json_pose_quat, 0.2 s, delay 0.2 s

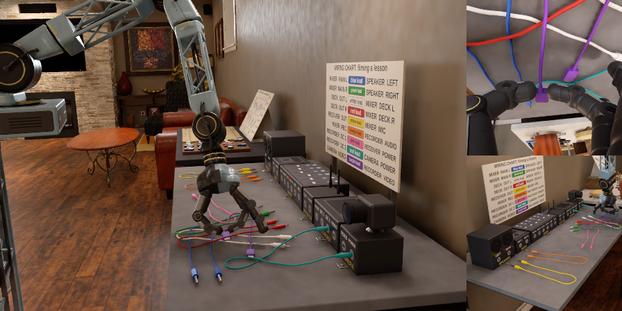R 570 -390 55, 1 -44 -90, 97 -22 12, 12, tips 0 -22 160, 30 93 176, 0 13 161, -30 93 177. Camera 285 -1398 469, 29 94 -20, 95 -30 -3
{"arm": {"position": [0.570, -0.390, 0.055], "rotation": [0.182, 0.770, 0.596, -0.133], "gripper": 0.012, "thumb": [0.000, -0.022, 0.160], "index": [0.030, 0.093, 0.176], "middle": [0.000, 0.013, 0.161], "ring": [-0.030, 0.093, 0.177]}}

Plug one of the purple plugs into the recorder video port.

{"arm": {"position": [0.565, -0.442, 0.075], "rotation": [0.182, 0.771, 0.596, -0.134], "gripper": 0.000, "thumb": [0.000, -0.009, 0.153], "index": [0.030, 0.094, 0.176], "middle": [0.000, -0.004, 0.152]}}
